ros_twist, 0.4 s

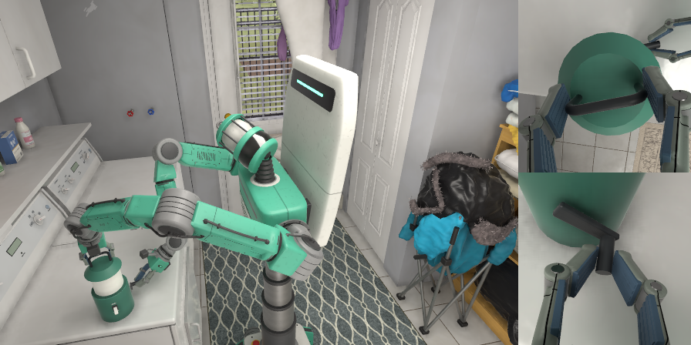R 541 -53 56, 77 18 -61, 22 -98 0, 15. L 625 -2 249, 9 -34 -94, -98 -22 -1, 65. Base. Camera 288 936 998, -21 -85 -48, -97 25 -4

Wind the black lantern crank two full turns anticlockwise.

right_twist: {linear: {x: -0.004, y: 0.015, z: 0.110}, angular: {x: 0.00, y: 0.00, z: 0.00}}
right_gripper: {position: 0.012}
left_twist: {linear: {x: 0.000, y: -0.001, z: 0.000}, angular: {x: 0.00, y: 0.00, z: 0.00}}
left_gripper: {position: 0.056}
cmd_vel: {linear: {x: 0.000, y: 0.000}, angular: {z: 0.000}}
